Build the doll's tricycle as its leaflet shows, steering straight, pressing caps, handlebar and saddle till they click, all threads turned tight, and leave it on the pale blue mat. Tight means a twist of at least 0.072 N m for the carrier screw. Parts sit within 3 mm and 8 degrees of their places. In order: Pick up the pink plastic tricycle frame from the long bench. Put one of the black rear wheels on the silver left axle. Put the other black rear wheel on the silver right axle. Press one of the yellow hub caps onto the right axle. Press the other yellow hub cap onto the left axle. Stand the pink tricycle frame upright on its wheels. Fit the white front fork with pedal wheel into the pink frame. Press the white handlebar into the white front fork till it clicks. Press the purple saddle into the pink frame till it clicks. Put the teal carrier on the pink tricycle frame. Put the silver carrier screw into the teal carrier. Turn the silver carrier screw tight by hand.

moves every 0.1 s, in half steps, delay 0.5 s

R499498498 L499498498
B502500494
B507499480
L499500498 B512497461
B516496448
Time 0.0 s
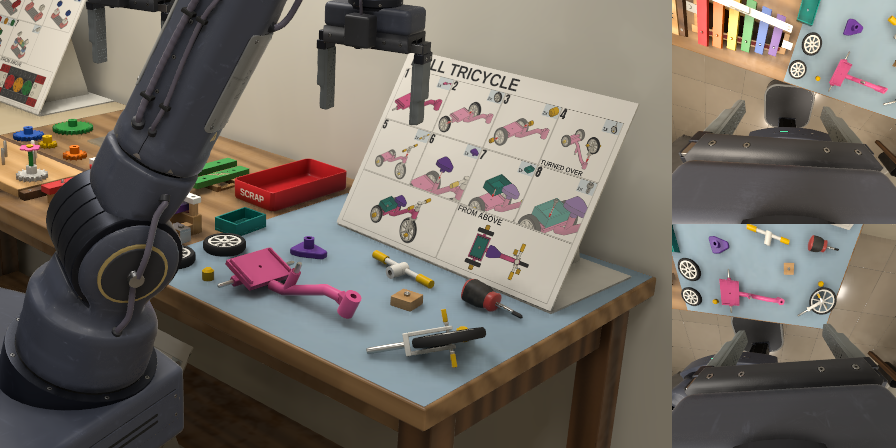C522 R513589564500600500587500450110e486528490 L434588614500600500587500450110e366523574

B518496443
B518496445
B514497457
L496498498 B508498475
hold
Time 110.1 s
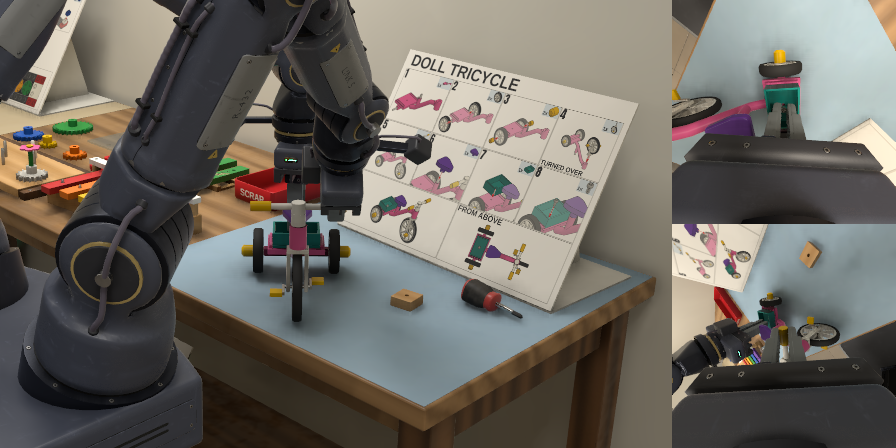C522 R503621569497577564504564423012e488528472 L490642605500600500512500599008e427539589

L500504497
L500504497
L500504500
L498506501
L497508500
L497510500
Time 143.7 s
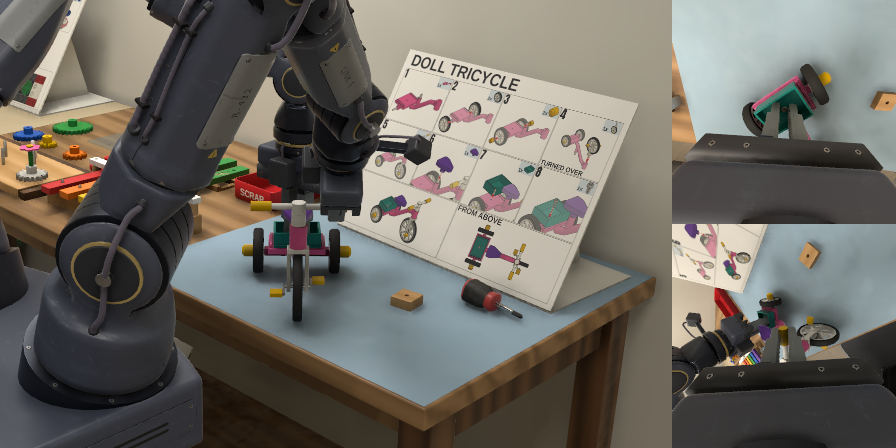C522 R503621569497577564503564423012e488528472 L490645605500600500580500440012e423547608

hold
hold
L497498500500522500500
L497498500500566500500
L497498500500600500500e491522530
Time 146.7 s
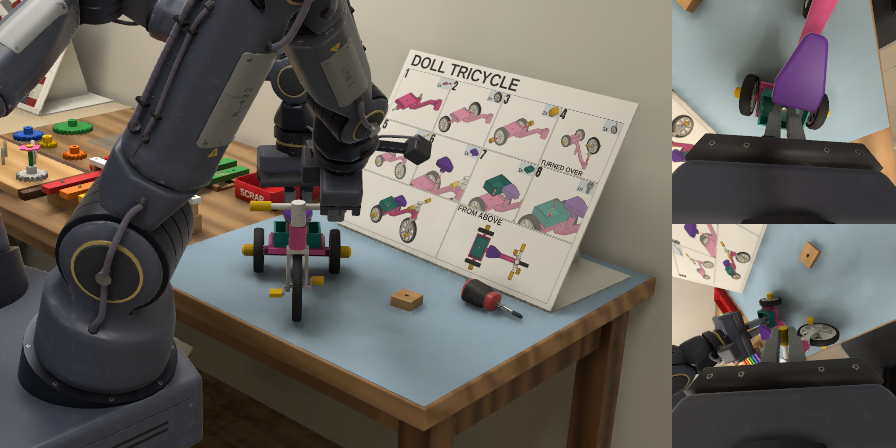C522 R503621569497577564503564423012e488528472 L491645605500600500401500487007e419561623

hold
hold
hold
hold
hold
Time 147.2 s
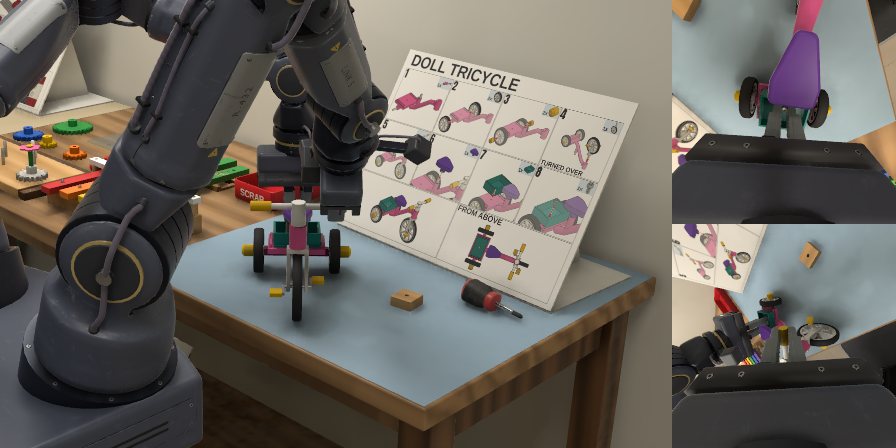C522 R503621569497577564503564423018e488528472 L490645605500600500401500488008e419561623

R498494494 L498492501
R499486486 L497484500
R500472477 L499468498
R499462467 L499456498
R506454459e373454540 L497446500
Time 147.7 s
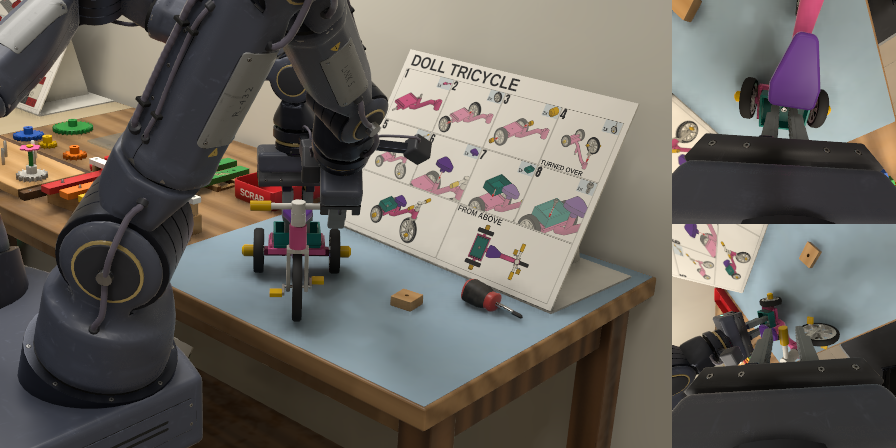C522 R503621569497577564503564423033e488528472 L491645605500600500401500488012e419561623

R512444454500500500518 L496440501500500500538
R522428454 L486436501
R531424449 L471432503
R529438456 L457430504
R522456467 L447430507e442464498
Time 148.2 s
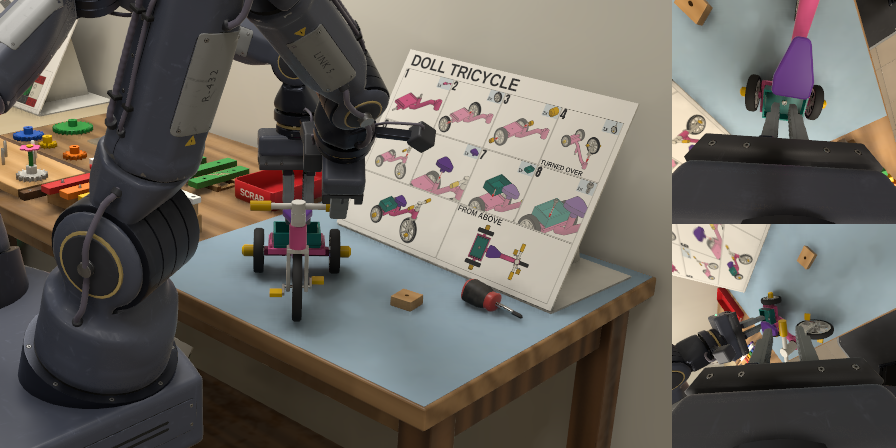C522 R504614562497577564502564423033e469521474 L491636605500600500401500489012e417557622

R513476482 L449440507e448470499
L463460504e462480497
R500498497 L478478502
L490492500
hold
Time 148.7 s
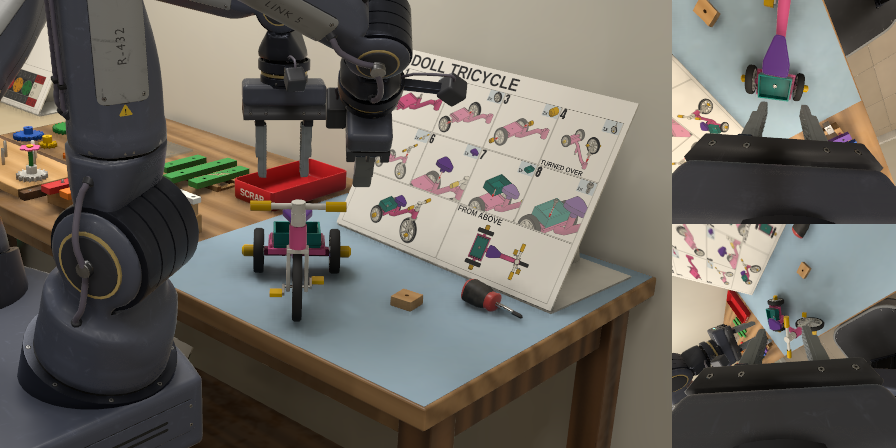C522 R511598551497577564503564423051e449518483 L482618607500600500401500488050e406547620

hold
hold
hold
L500498497
hold
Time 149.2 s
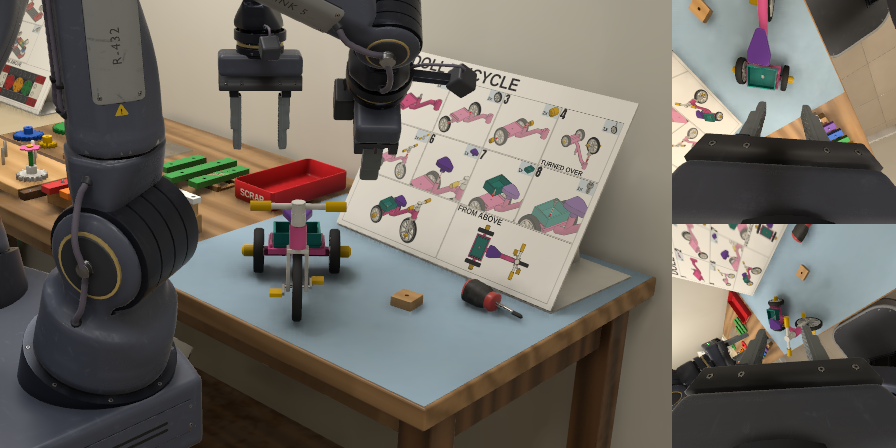C522 R512597550497577564503564423051e449518483 L477613607500600500401500489050e400544619

hold
hold
hold
hold
hold
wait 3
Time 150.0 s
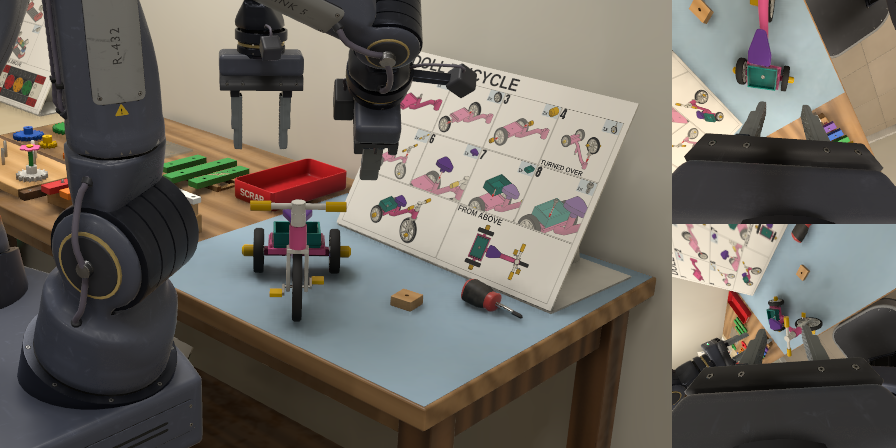C522 R512597550497577564503564423051e449518483 L477613607500600500401500489050e401545619

hold
hold
hold
hold
hold
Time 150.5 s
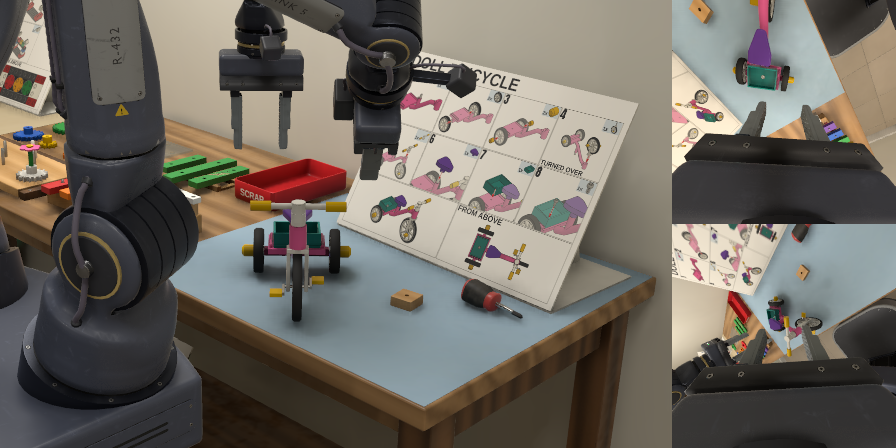C522 R512597550497577564503564423051e449518483 L477613607500600500401500489050e401545619

done
